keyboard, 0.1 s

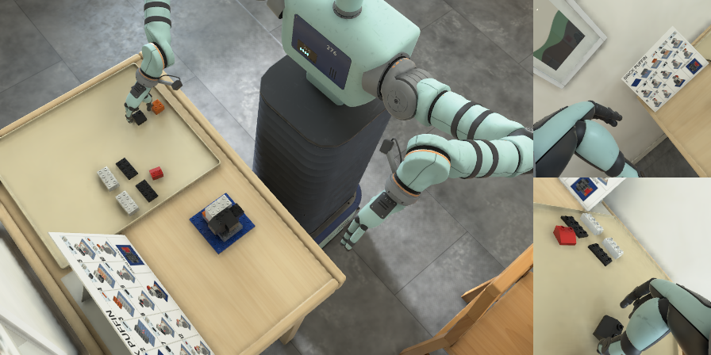R -264 1427 907, 0 100 0, -74 0 -67, 34, tips 13 8 105, 12 71 105, 5 36 62. L 260 1035 418, 0 100 0, 72 0 69, 81, tips 13 10 103, 18 -89 104, 3 -90 105. Base. Camera 2324, 6 89 45, 100 -7 0

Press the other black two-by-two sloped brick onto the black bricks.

R> d1 f6 w1 x7
